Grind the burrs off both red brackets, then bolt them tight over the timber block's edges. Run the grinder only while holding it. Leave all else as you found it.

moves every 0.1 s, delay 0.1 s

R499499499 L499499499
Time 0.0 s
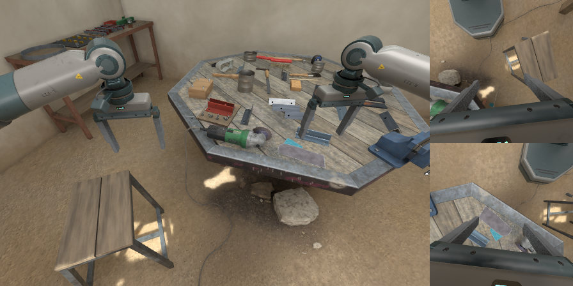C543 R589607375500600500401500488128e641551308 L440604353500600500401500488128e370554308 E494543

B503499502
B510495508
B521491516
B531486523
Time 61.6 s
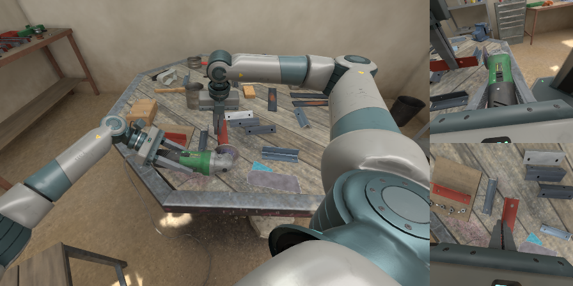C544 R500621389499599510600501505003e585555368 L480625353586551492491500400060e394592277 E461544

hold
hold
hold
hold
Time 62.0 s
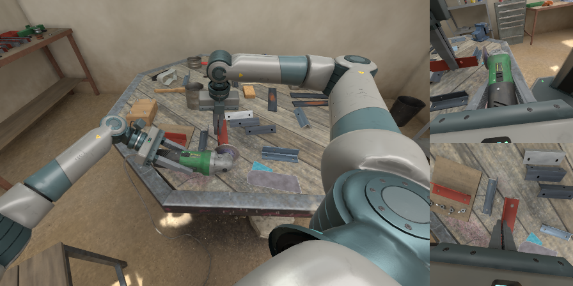C544 R500621389499599510600501505003e585555368 L480625353586551492491500400060e394592277 E461544

hold
hold
R500498495
R500499491
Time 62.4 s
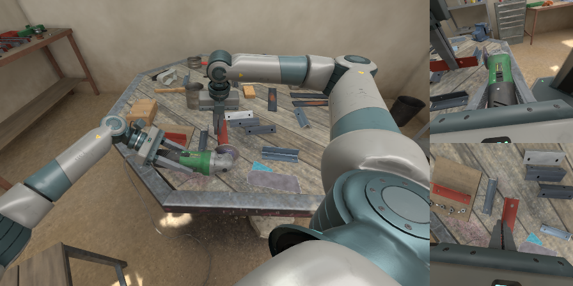C544 R500621389499599510600501505003e585555368 L480625353586551492491500400060e394592277 E461544

R500500487
R500501484500501500500
R500501485
R500500487
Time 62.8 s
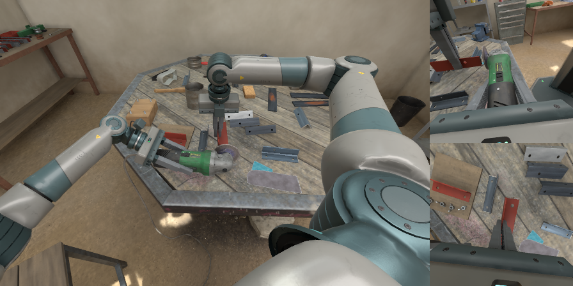C544 R500622385499599511600501504003e586555367 L480625353586551492491500400060e394592277 E461544

R500499490
R500498491
R500498492
hold
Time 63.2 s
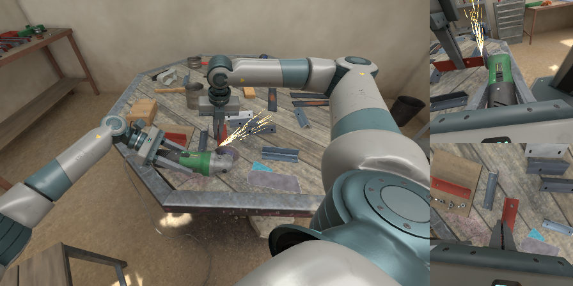C544 R500622383499599510600501504003e586556367 L480626352586551491489500401060e394592277 E461544

R500498494500500500500
hold
R499498496
hold
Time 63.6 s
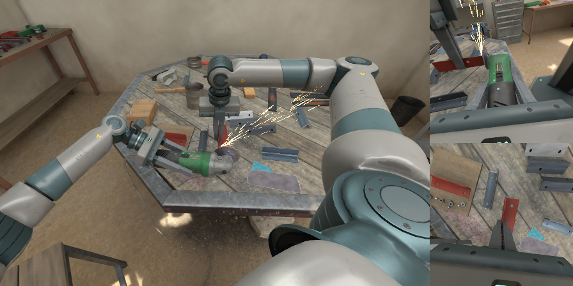C544 R501622383499599510600501505003e586556367 L480626352585551490489500401060e394592277 E461544

hold
hold
hold
R499497496
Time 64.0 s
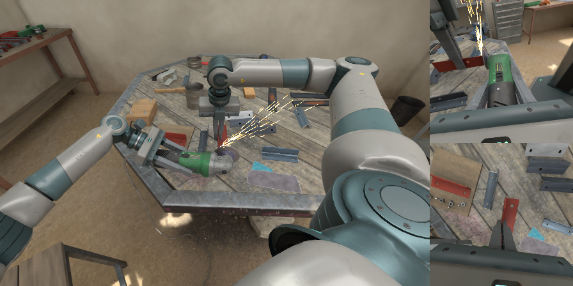C544 R500622383499599510600501505003e586556367 L480626352585551490489500401060e394592277 E461544

hold
R499496496
R499495495
Re499496501
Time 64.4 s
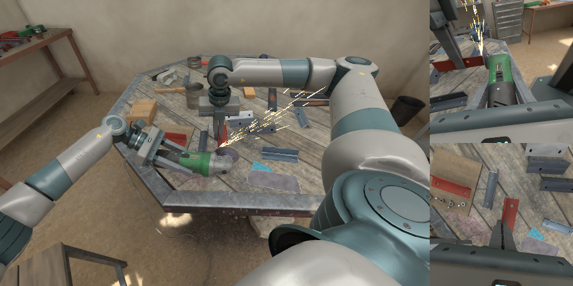C544 R500622383499599510600501505003e586556367 L480626352585551490489500401060e394592277 E461544

R500495495
R500495496
R499495496
R499495496
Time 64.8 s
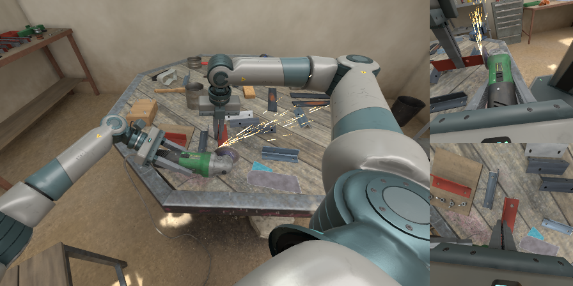C544 R501621382499599510600501505003e586554367 L479626352585551490488500401060e394592277 E461544

R499495496
R499494496
hold
R499495496
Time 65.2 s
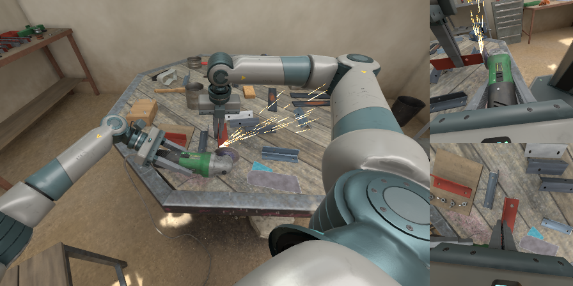C544 R500620382499599510600501505003e586554367 L480626352585551490488500401060e394592277 E461544

R500495495
R500495495
R500495495
hold
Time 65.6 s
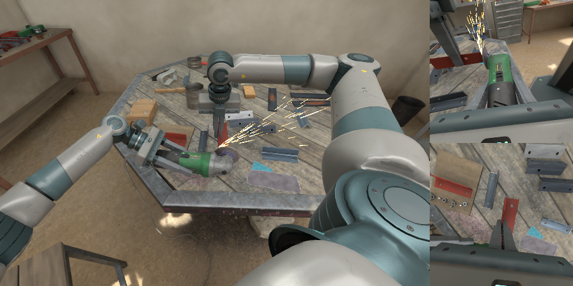C544 R500619382499599510600501505003e586554367 L480626352585551490488500401060e394592277 E461544

R499495496
hold
R499495496
R500495495
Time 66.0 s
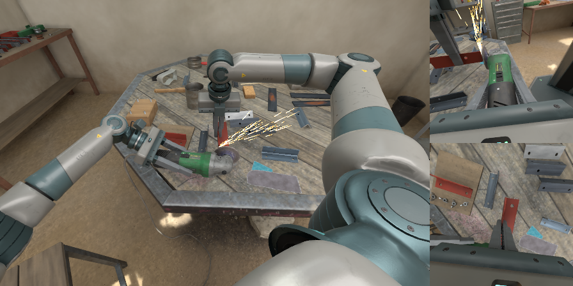C544 R500618382499599510600501505003e586553367 L480626352585551490488500401060e394592277 E461544

R500495495
R500495495
R499495496
R499495496
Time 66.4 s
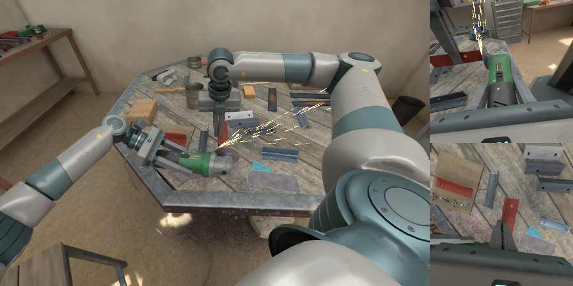C544 R501617382499599510600501505003e586553367 L480626352585551490488500401060e394592277 E461544

R499495496
R499495496
R499495496
R499495495
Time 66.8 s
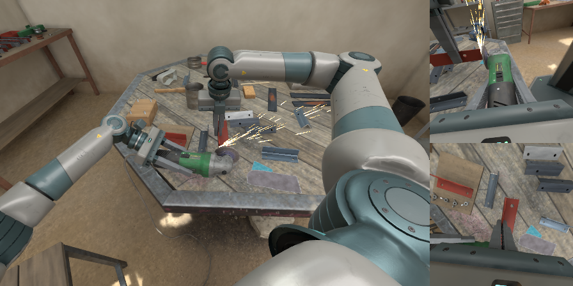C544 R500616382499599510600501505003e586553367 L480626352585551490488500401060e394592277 E461544

R500495495
R499495495
R499495496
R498495496
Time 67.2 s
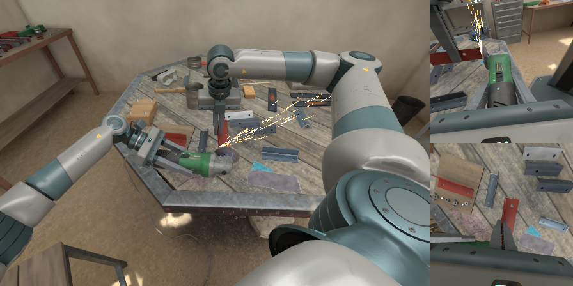C544 R500615382499599511600501505003e586553367 L480626352585551490488500401060e394592277 E461544

R498495496
R497495495
hold
R497496495
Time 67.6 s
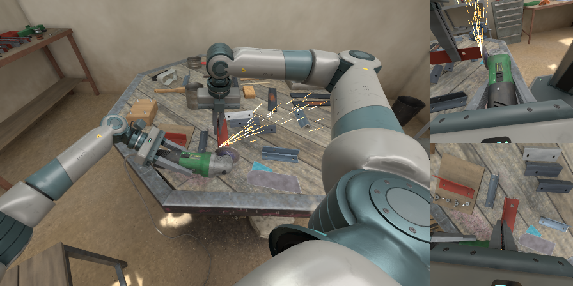C544 R500614382499599511600501505003e585552368 L480626352585551490488500401060e394592277 E461544

hold
hold
hold
hold
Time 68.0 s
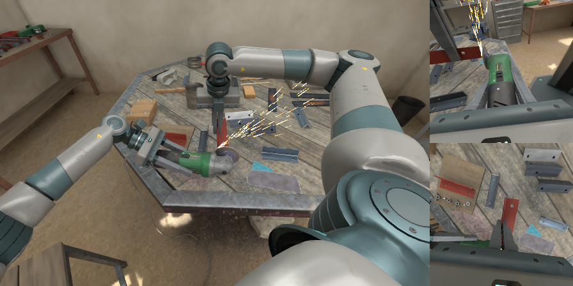C544 R500613382499599511600501505003e585552368 L480626352585552490488500401060e395592277 E461544

hold
hold
R499499496
R498499496
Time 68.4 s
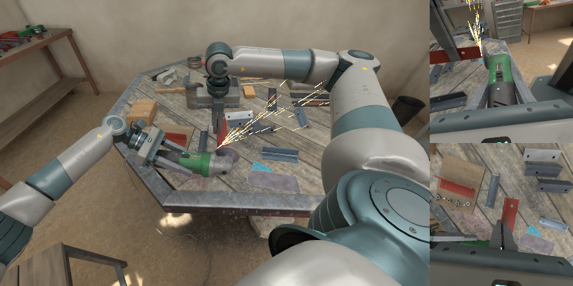C544 R499613382499599511600501505003e585552368 L480626352585552490488500401060e395592277 E461544

hold
R497499496
R497498496
R496498496
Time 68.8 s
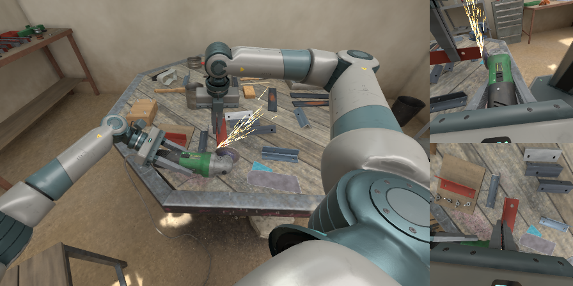C544 R499614382499599511600501505003e584552368 L480626352585551490488500401060e394592277 E461544

R496498496
R496499495
R496499495
hold
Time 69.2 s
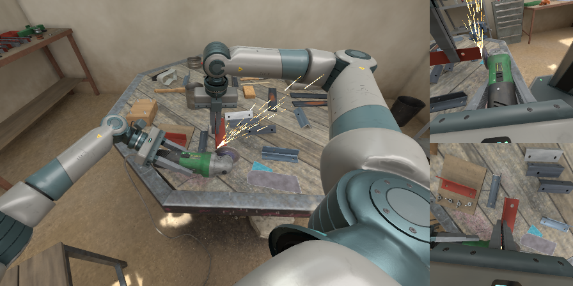C544 R498613382499599511600501505003e583552369 L480626352585551490489500401060e395592277 E461544

R497499496
R497499496
R496498496
R496498496
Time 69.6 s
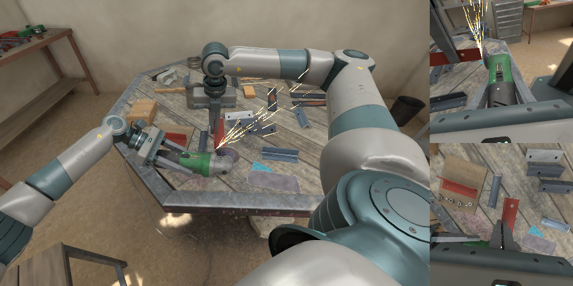C544 R497613382499599511600501505003e582552369 L480626352585551490489500401060e395592277 E461544

R496498495
R496499495
R496499495
R496499496
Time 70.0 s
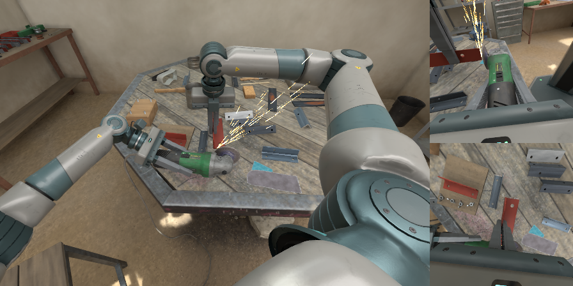C544 R496613382499599511600501505003e581552369 L480626352585552490488500401060e395592277 E461544

hold
R497499496
R497499496
R496499496
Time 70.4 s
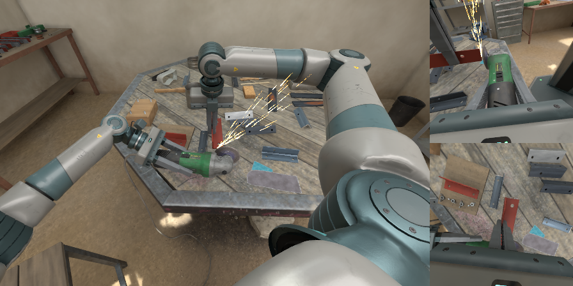C544 R495613382499599511600501505003e580552370 L480626352585551490488500401060e395592277 E461544

R496498496
R496498496
R496498496
hold
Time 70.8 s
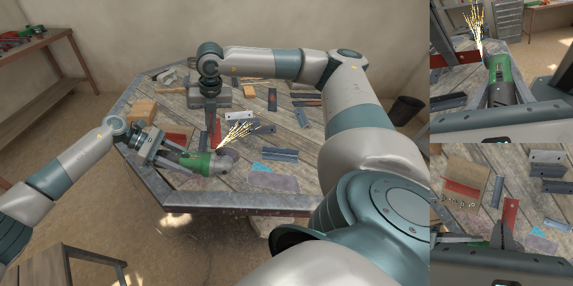C544 R494613382499599511600501505003e579552370 L480626352585551490489500401060e395592277 E461544

R497499495
R496499495
R496499495
R496499496
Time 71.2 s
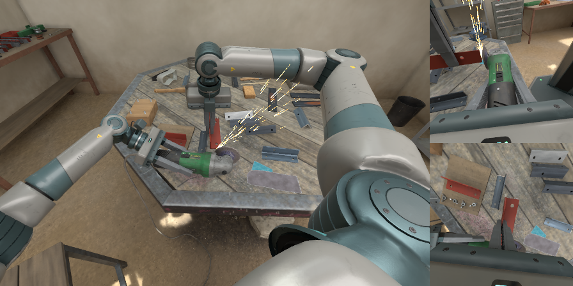C544 R493613381499599511600501505003e578552370 L480626352585552490488500401060e395592277 E461544

hold
R498499496
hold
hold
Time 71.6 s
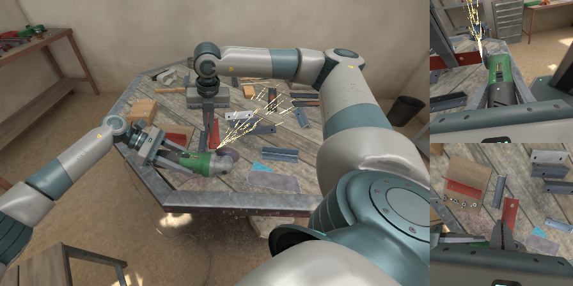C544 R492613381499599511600501505003e577552371 L480626352585551490489500401060e395592277 E461544

R499498496
hold
R498498497
R498498499
